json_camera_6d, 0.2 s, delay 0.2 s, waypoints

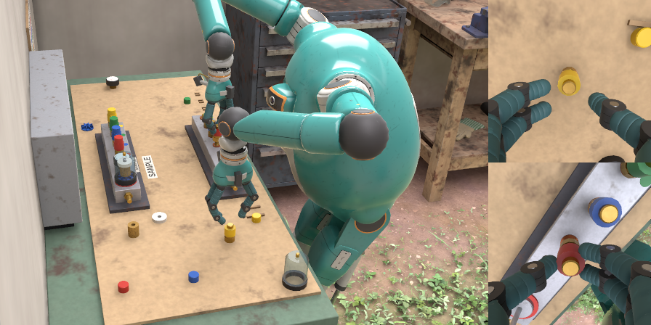R -73 -98 1802, -5 85 52, 56 -41 72, 18, tips 0 -19 145, 12 16 146, -12 16 146. L -30 118 1512, -4 86 52, 94 -13 30, 34, tips 0 26 146, 12 -26 147, -12 -25 146. Base. Camera 973, 5 -85 -52
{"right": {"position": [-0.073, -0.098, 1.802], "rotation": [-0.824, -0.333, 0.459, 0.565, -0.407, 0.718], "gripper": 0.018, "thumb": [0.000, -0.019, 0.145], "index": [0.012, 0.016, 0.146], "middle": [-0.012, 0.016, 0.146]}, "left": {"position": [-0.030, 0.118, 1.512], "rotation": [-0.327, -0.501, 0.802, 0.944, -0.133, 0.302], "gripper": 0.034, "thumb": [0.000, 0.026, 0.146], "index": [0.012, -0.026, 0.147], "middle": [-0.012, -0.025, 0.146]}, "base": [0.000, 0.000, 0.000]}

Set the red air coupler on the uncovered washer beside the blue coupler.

{"right": {"position": [-0.074, -0.089, 1.808], "rotation": [-0.823, -0.333, 0.460, 0.565, -0.406, 0.718], "gripper": 0.004, "thumb": [0.000, -0.009, 0.141], "index": [0.012, 0.008, 0.144], "middle": [-0.012, 0.008, 0.144]}, "left": {"position": [-0.030, 0.119, 1.512], "rotation": [-0.326, -0.501, 0.802, 0.944, -0.132, 0.302], "gripper": 0.034, "thumb": [0.000, 0.026, 0.146], "index": [0.012, -0.025, 0.147], "middle": [-0.012, -0.024, 0.146]}, "base": [0.000, 0.000, 0.000]}
